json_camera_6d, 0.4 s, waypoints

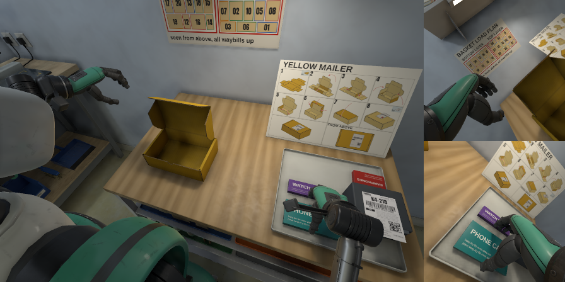R 288 203 554, 9 68 73, 33 -71 62, 90, tips 15 -5 124, 21 99 125, 4 99 125, -13 99 122, -28 99 105. L -294 -154 620, 40 23 88, -49 87 -1, 44, tips 15 -17 125, 21 -76 125, 4 -77 125, -12 -77 121, -28 -79 109. Base. Camera 1392, -9 -67 -73
{"right": {"position": [0.288, 0.203, 0.554], "rotation": [-0.938, -0.191, 0.288, 0.334, -0.711, 0.619], "gripper": 0.090, "thumb": [0.015, -0.005, 0.124], "index": [0.021, 0.099, 0.125], "middle": [0.004, 0.099, 0.125], "ring": [-0.013, 0.099, 0.122], "little": [-0.028, 0.099, 0.105]}, "left": {"position": [-0.294, -0.154, 0.620], "rotation": [0.774, 0.427, -0.467, -0.487, 0.873, -0.009], "gripper": 0.044, "thumb": [0.015, -0.017, 0.125], "index": [0.021, -0.076, 0.125], "middle": [0.004, -0.077, 0.125], "ring": [-0.012, -0.077, 0.121], "little": [-0.028, -0.079, 0.109]}, "base": [0.000, 0.000, 0.000]}

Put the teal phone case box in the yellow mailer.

{"right": {"position": [0.290, 0.222, 0.575], "rotation": [-0.938, -0.189, 0.289, 0.334, -0.713, 0.616], "gripper": 0.090, "thumb": [0.015, -0.006, 0.125], "index": [0.021, 0.099, 0.125], "middle": [0.004, 0.099, 0.125], "ring": [-0.013, 0.099, 0.122], "little": [-0.028, 0.100, 0.104]}, "left": {"position": [-0.295, -0.154, 0.620], "rotation": [0.774, 0.426, -0.468, -0.487, 0.874, -0.009], "gripper": 0.044, "thumb": [0.015, -0.018, 0.124], "index": [0.021, -0.077, 0.125], "middle": [0.004, -0.077, 0.125], "ring": [-0.012, -0.077, 0.121], "little": [-0.028, -0.079, 0.109]}, "base": [0.000, 0.000, 0.000]}
